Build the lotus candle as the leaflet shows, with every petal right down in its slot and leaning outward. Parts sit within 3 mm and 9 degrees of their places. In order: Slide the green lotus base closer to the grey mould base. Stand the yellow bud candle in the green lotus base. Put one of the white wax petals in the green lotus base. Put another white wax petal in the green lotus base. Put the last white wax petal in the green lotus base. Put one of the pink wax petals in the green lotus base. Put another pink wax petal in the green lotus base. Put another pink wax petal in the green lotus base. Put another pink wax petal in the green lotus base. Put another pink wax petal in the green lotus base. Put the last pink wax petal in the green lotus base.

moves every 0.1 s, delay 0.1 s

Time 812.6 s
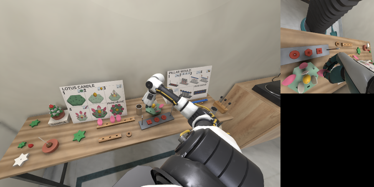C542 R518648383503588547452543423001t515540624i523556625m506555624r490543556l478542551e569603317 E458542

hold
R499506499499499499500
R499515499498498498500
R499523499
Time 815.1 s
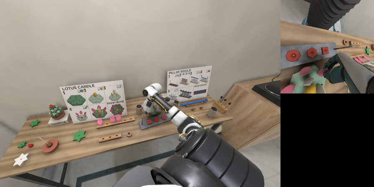C542 R518667384505589545453543422001t514539624i523556625m506555624r490543556l478542551e559615313 E458542

R500501500
hold
Rt500507498i499496499m500497499
R500500499t499500500i500499500m500499500
Rt500498500i500502500m500502500
R499500500t500496500i500504500m500504500
Rt501493500i500507500m500507500r500499502l500499501
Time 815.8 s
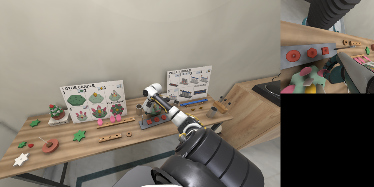C542 R518667384505589545453542422004t514537624i523557625m506557624r490543556l478542551e559615312 E458542

R499498499t501493500i500506500m500507500r500498504l501497503
Rm500504501r500499503l501498505
Rt500498500r500499506
Rl500500502
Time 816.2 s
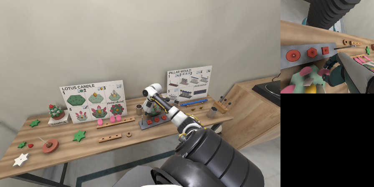C542 R518668384505589545453542422018t515530624i523563625m506564625r490541560l479539555e558615312 E458542

R500498499r500499505l500501503
Rr500500502l500500504
Rr500500502l500500503
hold
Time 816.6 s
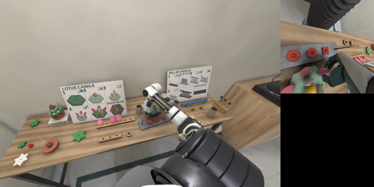C542 R518667384506589545453542422018t514530624i523563625m506563625r490540565l479539559e559615312 E458542

hold
R499496498
R498494497
R497490495
R496483494
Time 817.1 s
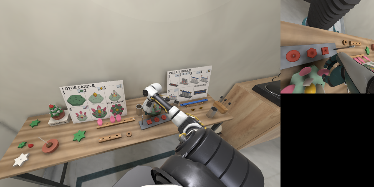C542 R518666383505589545453542422018t514530624i523563625m506563625r490540566l478539559e560614312 E458542

R495472493500502500500
R492463494500506500500
R482463495498517500500
R471470496496529500500
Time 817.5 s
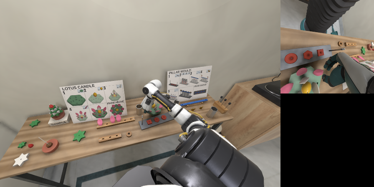C542 R515654381509589545448542426018t514530624i523563625m506563625r490540566l478539559e562611315 E458542

R466480497496535500500
R465488497496536500500
R465493497496537501500
R467496497497537502500
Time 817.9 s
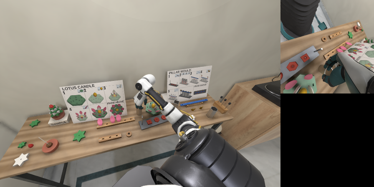C542 R502647379527592529417538458018t514530624i523563625m506563625r490540566l478539559e546617315 E458542

R469497497497537502500
R468498497498537502500
R468498496498537503500
R469498496498536503500
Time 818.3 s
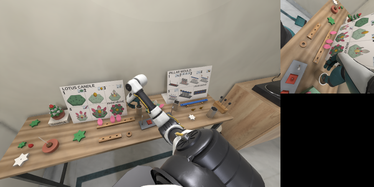C542 R488647377535593508406534506018t514530624i523563625m506563625r490540566l478539559e531621312 E458542

R469498497499536503500
R469499497500536504500
R469500496500537504500
R470501496500537504500
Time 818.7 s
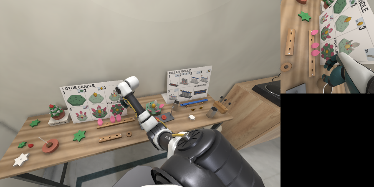C542 R475647376528595488421530553018t514530624i523563625m506563625r490540566l478539559e517624307 E458542

R470504495500536504500
R471509495501536504500
R473520495502534503500
R476530495502529502500
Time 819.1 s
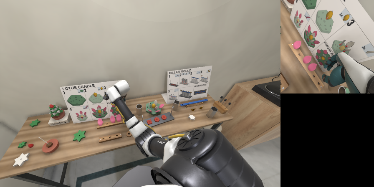C542 R462650374512597477457526587018t514530624i523563625m506563625r490540566l478539559e504624299 E458542

R486533493501517501500
R497531491
R502524492501501500500
R502514493
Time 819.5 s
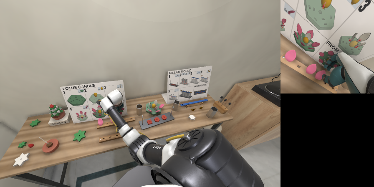C542 R458664372506597476476525594018t514530624i523563625m506563625r490540566l478539559e502627293 E458542

R501507495
R500503497
R500501498500500500500
hold
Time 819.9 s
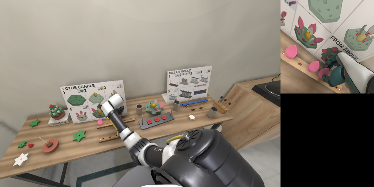C542 R458668371506597476476524594018t514530624i523563625m506563625r490540566l478539559e503627292 E458542

hold
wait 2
R500499499t501505500i500496500m500495500
R500499500
Rt500505500i500496500m500495500
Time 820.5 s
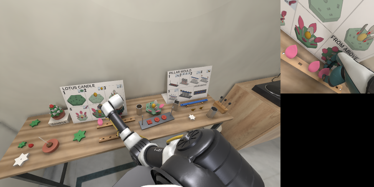C542 R458668371506597476476524594014t515532624i523562625m506561626r490540566l478539559e503627292 E458542

R500498500t500504500i500496500m500495500
Rt500504500i500496500m500495500
Rt500504500i500495500m500494500
Rt500499500i500495500m500499499
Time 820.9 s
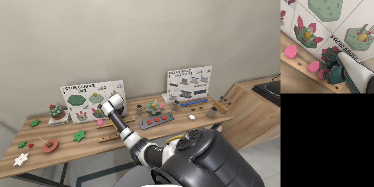C542 R458668371506597476476524594005t515536625i523557625m506556626r490540566l478539559e503627292 E458542

Ri500495500m500500499
Rt501507498i500498499m500496498
Rt501515496i499497498m500493498r500500497l501500498
hold
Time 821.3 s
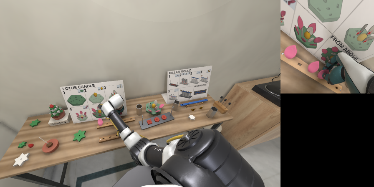C542 R458668371506597476476524594003t515536625i524554626m506554625r490540566l478539559e503627292 E458542

Ri499496498m499494497r500500497l501500497
Ri499495498m499493496r500500497
Rl501500498
Rt501512496r500500497l500500498
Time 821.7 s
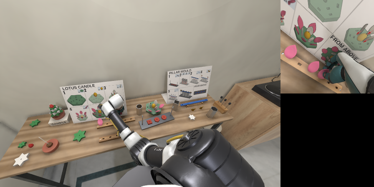C542 R458668371506597476476524594002t515538625i524555625m506554626r490540562l479539556e503627292 E458542

R499496500r500500497l500500498
R499494501t501513496i499494498m499492497l500500498
R499489502t501513495r500501497l500501498
R499483502t501514495m499492496l500501498
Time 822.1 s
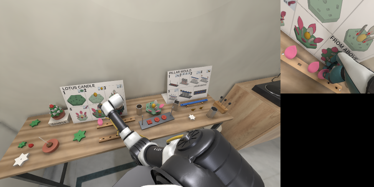C542 R458667371506597476476525594002t515538625i524555625m506554626r491540559l479539554e502627293 E458542

R499472504t501515495
R500463505500499500500t501515495r499501499l500501499
R506451507499495500500i498493497l500501499
R515445507498489499500t501515494r499501499
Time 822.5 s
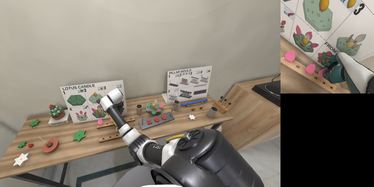C542 R458655374506597476475524594001t515538625i524555625m505553625r490542557l478541552e501624298 E458542

R531457506497480499500t501516494m500492496r500501499
R545474504496471498500
R552488505495467497500
R553495508495466496500
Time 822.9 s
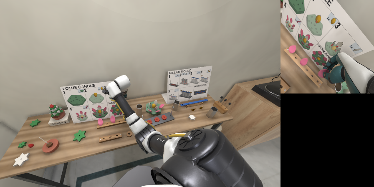C542 R473639377516596476447529580001t515538624i523554625m506553625r490542556l478541551e517622310 E458542

R551498516496466496500
R548500523496466496500
R545500532497466496500
R543501537498467496500
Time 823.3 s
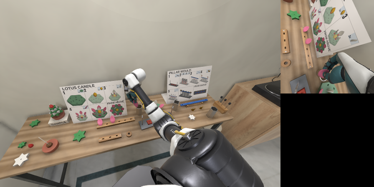C542 R494639385533593483418537543001t515538624i523554625m506553625r490542556l478541551e534613322 E458542

R537509536499471496500
R529517528500477496500
R517518516500486498500
R507514505501494499500
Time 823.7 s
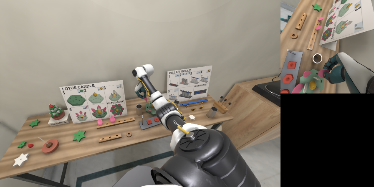C543 R509645399542591495410543508001t515538624i523554625m506553625r490542556l478541551e532605328 E458542

R501507499
R500501498
hold
hold
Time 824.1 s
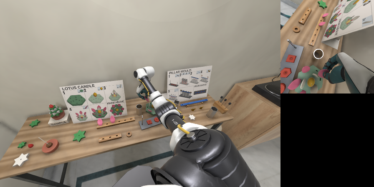C542 R510648400543590497410543506001t515538624i523554625m506553625r490542556l478541551e532605328 E458542

R500506499499499501500
R499515499498499502500
R499524499
R499529498500500501500
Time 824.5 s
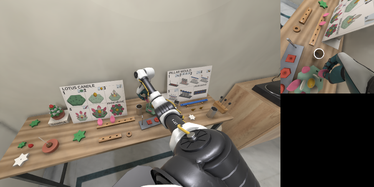C542 R509653401541591496409541505001t515538624i523554625m506553625r490542556l478541551e530605328 E458542

R500526498
R501518498
R500510498
R499505498
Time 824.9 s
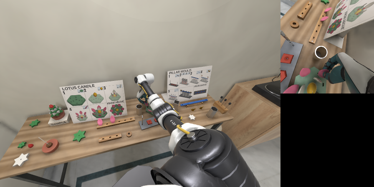C542 R510663401541591496409541505001t515538624i523554625m506553625r490542556l478541551e529607327 E458542

hold
hold
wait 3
R500498498500499500500
R500498498499499499500
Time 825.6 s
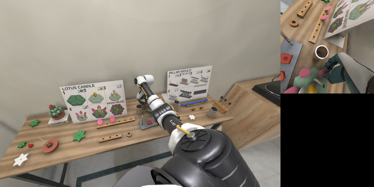C542 R509664401541591496409541505001t515538624i523554625m506553625r490542556l478541551e528607327 E458542

R499499498499499499500
R499501498
R500503498
R501503498
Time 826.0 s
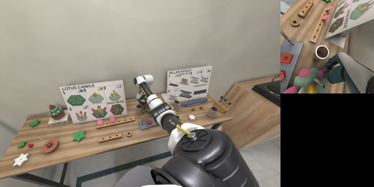C542 R509665400542591495409542503001t515538624i523554625m506553625r490542556l478541551e527606328 E458542

R501503498
R501504498
R501503498
Rt500515494i499494498r500501500
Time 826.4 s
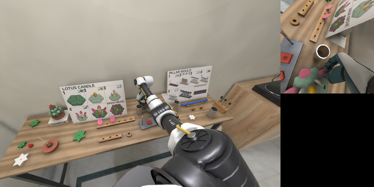C542 R509667401542591496409542503001t515538624i523554625m506553625r490542556l478541551e526606328 E458542

hold
hold
Rt500508498i499497499m500496498
R500499498t500500501i499500500m500500501r500499500
Rt500498500i500502500m500502500
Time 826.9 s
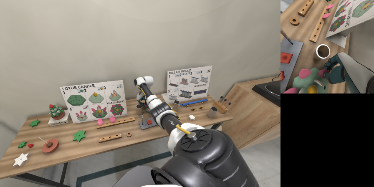C542 R509667401542591496409542503002t515536625i523554625m506553625r490543556l478541551e526606328 E458542

Rt500497500i500505500m500505500
Rt500493499i500509500m500510499r500499502l500499501
Rm500509500r500499504l501497503
Rt500497499i500504500l500498505
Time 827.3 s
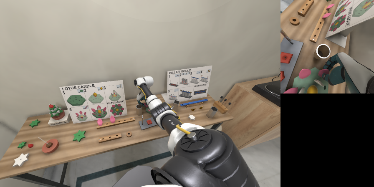C542 R509668400542591496409542503017t515530624i523562625m506562625r490541558l478540552e526606327 E458542

Rm500501500r500499506l500499503
R500497498t500501500l500500502
Rr500499505l501500502
Rr500500502
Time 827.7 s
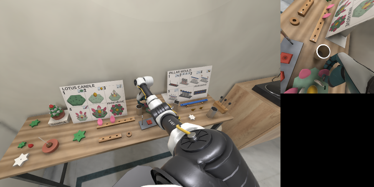C542 R509668400542591496409542503018t515530624i523563625m506563625r490540564l478539556e526606327 E458542

Rr500500502
Rl500500502
hold
R500497498
R499495498l500500501
R498492498
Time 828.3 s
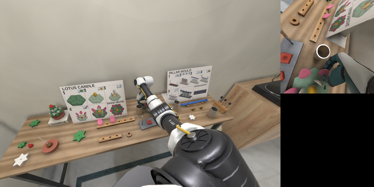C542 R509667400542591496409542503018t515530624i523563625m506563625r490540566l479539559e526606327 E458542

R496487498
R494479498
R492468498
R490463492500505500500
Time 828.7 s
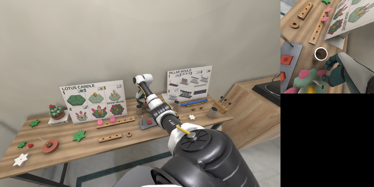C542 R507659400542591496409542503018t515530624i523563625m506563625r490540566l479539559e527606327 E458542

R486463481500514500500
R482468470500521501500
R477480462501527502500
R473491457501532502500
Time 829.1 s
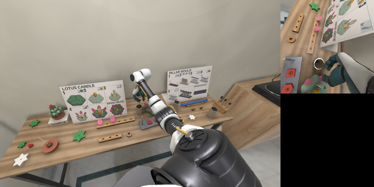C542 R499647389537592486413540529018t515530624i523563625m506563625r490540566l479539559e534613321 E458542

R470497459501534502500
R467498464501534502500
R466499472502534502500
R465499478502534501500
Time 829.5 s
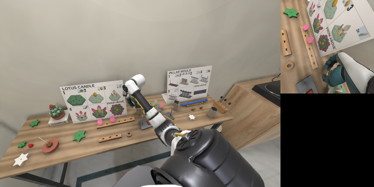C542 R485646374524593473437536568018t515530624i523563625m506563625r490540566l479539559e528623309 E458542

R464499484502534501500
R463499488503533501500
R466502492503529500500
R471504494502524499500
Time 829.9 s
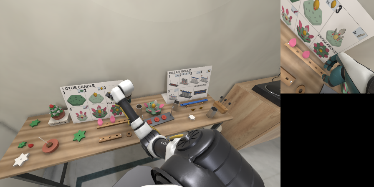C542 R470647369508595469475532591018t515530624i523563625m506563625r490540566l479539559e510626300 E458542

R481507496501517499500
R490507497501509500500
R497504498
R499501498500501500500
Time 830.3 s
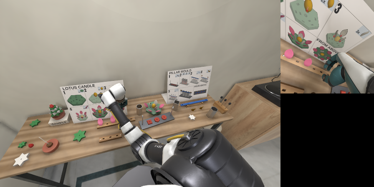C542 R464650368503595469491531594018t515530624i523563625m506563625r490540566l479539559e504626296 E458542

hold
hold
hold
hold
hold
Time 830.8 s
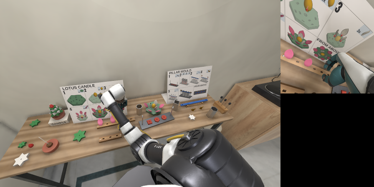C542 R464650368503595468491532594018t515530624i523563625m506563625r490540566l479539559e503626296 E458542

R500499500
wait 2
R500498498
hold
B501498506
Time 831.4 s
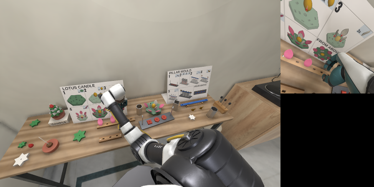C542 R464650368503595468491532594018t515530624i523563625m506563625r490540566l479539559e503626296 E458542

B502494521
B504489537
B505486546
B505487543
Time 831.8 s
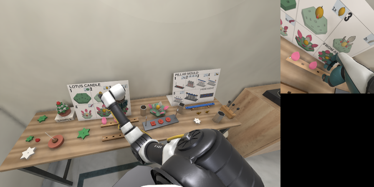C542 R464650369503595469491532594018t515530624i523563625m506563625r490540566l479539559e504626297 E458542

B503492530
hold
hold
hold
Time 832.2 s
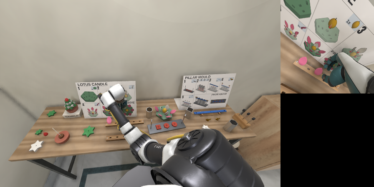C543 R464650367503595468491532594018t515530624i523563625m506563625r490540566l479539559e503626295 E458542

hold
hold
hold
hold
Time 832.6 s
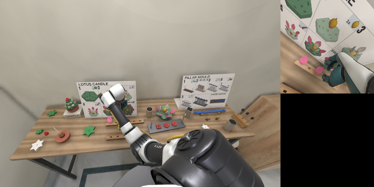C542 R464651368503595468491532594018t515530624i523563625m506563625r490540566l479539559e503626296 E458542

hold
hold
hold
R499502503
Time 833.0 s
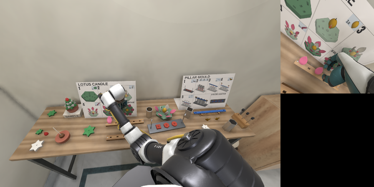C542 R464650368503595468491532594018t515530624i523563625m506563625r490540566l479539559e503626296 E458542

R499508508
R499518508
R499526504
R500528497
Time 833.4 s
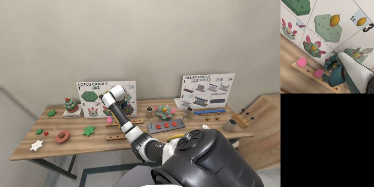C542 R464658371503595468491532594018t515530624i523563625m506563625r490540566l479539559e504626297 E458542

R501524492
R501517491
R500511493
R500506495
